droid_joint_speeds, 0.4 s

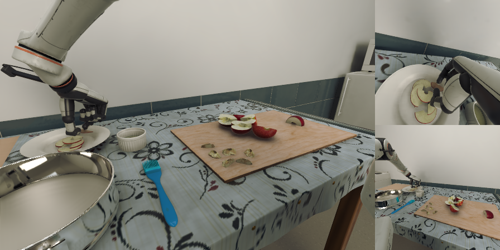R joints 14 73 40 -58 60 77, 862 -304 34, 15 0 -99, 15 -99 2, 8, tips 24 46 155, 25 86 156, 9 64 91, -14 60 82, -31 59 74. Torso joints 503. Camera 338 154 273, 29 -89 -35, -95 -30 -2

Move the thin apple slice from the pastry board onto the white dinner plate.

[0.01, 0.14, -0.17, 0.02, 0.03, -0.03, 1.00, 0.000, 0.000, 0.000, 0.000, 0.000, 0.000, 0.000, 0.000, 0.000, 0.000, 0.000, 0.000, 0.000, 0.000, 0.000, 0.000]
